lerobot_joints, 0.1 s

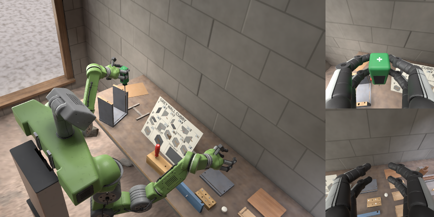R joints 30 -9 96 59 49 -99 109, 603 -411 1291, 89 -16 -42, -17 -99 0, 38, tips 18 -27 146, 18 27 147, -18 27 147, -18 -27 146. L joints 30 -1 85 68 52 -107 114, 606 409 1295, 89 15 -43, 17 -99 0, 35, tips 18 24 146, 18 -27 145, -18 -26 145, -18 25 146. Torso joints 718. Base. Camera -241 -780 2340, 53 52 -67, 75 -66 8
{"right_j1.pos": 30.5, "right_j2.pos": -9.4, "right_j3.pos": 96.4, "right_j4.pos": 58.9, "right_j5.pos": 49.2, "right_j6.pos": -99.1, "right_j7.pos": 108.9, "right_grip.pos": 30, "right_thumb_x.pos": 18.3, "right_thumb_y.pos": -27.1, "right_thumb_z.pos": 146.1, "right_index_x.pos": 18.4, "right_index_y.pos": 26.9, "right_index_z.pos": 146.9, "right_middle_x.pos": -18.4, "right_middle_y.pos": 26.8, "right_middle_z.pos": 147.0, "right_ring_x.pos": -18.4, "right_ring_y.pos": -27.1, "right_ring_z.pos": 146.3, "left_j1.pos": 30.1, "left_j2.pos": -1.3, "left_j3.pos": 84.8, "left_j4.pos": 67.9, "left_j5.pos": 52.2, "left_j6.pos": -106.6, "left_j7.pos": 114.5, "left_grip.pos": 27, "left_thumb_x.pos": 18.4, "left_thumb_y.pos": 23.9, "left_thumb_z.pos": 146.1, "left_index_x.pos": 18.4, "left_index_y.pos": -26.7, "left_index_z.pos": 145.1, "left_middle_x.pos": -18.4, "left_middle_y.pos": -25.8, "left_middle_z.pos": 145.3, "left_ring_x.pos": -18.4, "left_ring_y.pos": 24.8, "left_ring_z.pos": 145.8, "t1.pos": 718.1, "forward.pos": 0.0, "left.pos": 0.0, "turn_left.pos": 0.0}

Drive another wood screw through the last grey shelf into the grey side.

{"right_j1.pos": 30.6, "right_j2.pos": -9.5, "right_j3.pos": 96.4, "right_j4.pos": 58.9, "right_j5.pos": 49.3, "right_j6.pos": -99.1, "right_j7.pos": 108.8, "right_grip.pos": 30, "right_thumb_x.pos": 18.3, "right_thumb_y.pos": -27.7, "right_thumb_z.pos": 146.1, "right_index_x.pos": 18.4, "right_index_y.pos": 27.0, "right_index_z.pos": 146.9, "right_middle_x.pos": -18.4, "right_middle_y.pos": 26.8, "right_middle_z.pos": 146.9, "right_ring_x.pos": -18.4, "right_ring_y.pos": -27.2, "right_ring_z.pos": 146.2, "left_j1.pos": 29.9, "left_j2.pos": -1.6, "left_j3.pos": 85.0, "left_j4.pos": 68.1, "left_j5.pos": 52.1, "left_j6.pos": -106.7, "left_j7.pos": 114.7, "left_grip.pos": 16, "left_thumb_x.pos": 18.3, "left_thumb_y.pos": -13.2, "left_thumb_z.pos": 127.0, "left_index_x.pos": 19.4, "left_index_y.pos": 23.2, "left_index_z.pos": 115.2, "left_middle_x.pos": -17.4, "left_middle_y.pos": 25.3, "left_middle_z.pos": 111.3, "left_ring_x.pos": -17.4, "left_ring_y.pos": -24.1, "left_ring_z.pos": 115.8, "t1.pos": 718.2, "forward.pos": 0.0, "left.pos": 0.2, "turn_left.pos": 0.0}
